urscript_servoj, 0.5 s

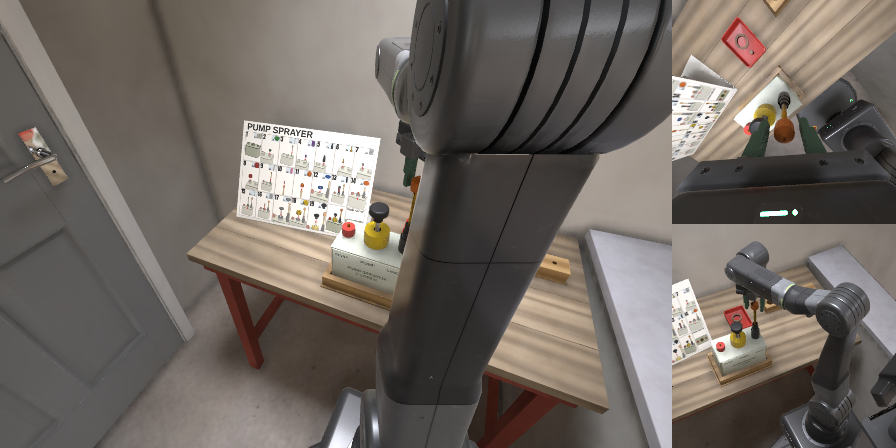R joints -23 13 84 0 83 61, 453 96 317, 0 0 -100, -62 -79 0, 43. Torso joints 366. Base. Camera -92 34 676, 69 30 -66, 40 -92 0
servoj([-0.3999, 0.2280, 1.4728, 0.0036, 1.4424, 1.0630])
rq_move(156)
set_torso([0.366])
set_base([0.000, 0.000, 0.0000])

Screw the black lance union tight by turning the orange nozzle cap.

servoj([-0.4014, 0.2275, 1.4729, 0.0018, 1.4430, 0.1150])
set_base([0.000, 0.000, 0.0006])
